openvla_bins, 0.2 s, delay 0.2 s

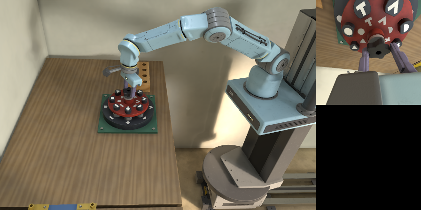R -134 -73 1221, -16 79 60, 57 57 -60, 46. Camera 880, 7 -76 -65

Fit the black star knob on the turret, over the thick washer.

129 128 129 126 136 135 128
